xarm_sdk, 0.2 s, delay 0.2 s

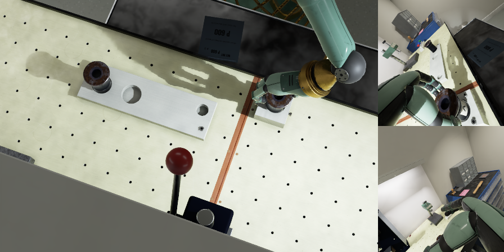R 339 113 439, 23 90 -36, 96 -28 -9, 81, tips 13 -10 103, 18 89 104, 3 90 105. L 288 498 83, 0 0 -100, -91 42 0, 49, tips 14 -5 104, 19 -67 105, 3 -67 105. Camera 573 786 1182, -9 -27 -96, -91 42 -3
right.set_servo_cartesian([338.6, 113.4, 439.3, -165.4, -68.2, 60.0])
right.set_gripper_position(850)
right.move_thumb(12.6, -10.3, 103.3)
right.move_index(17.8, 89.0, 104.3)
right.move_middle(3.4, 89.6, 105.3)
left.set_servo_cartesian([287.7, 498.1, 83.4, 179.9, -0.3, -114.6])
left.set_gripper_position(521)
left.move_thumb(14.4, -5.1, 104.3)
left.move_index(18.7, -67.4, 105.4)
left.move_middle(3.5, -66.8, 105.3)

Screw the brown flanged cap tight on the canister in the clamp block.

right.set_servo_cartesian([336.9, 111.9, 440.0, -165.3, -68.2, 59.9])
left.set_servo_cartesian([287.7, 497.4, 85.0, 180.4, 0.0, -80.6])
left.set_gripper_position(645)
left.move_thumb(13.0, -2.8, 104.4)
left.move_index(17.8, -76.4, 105.5)
left.move_middle(3.5, -76.9, 105.3)
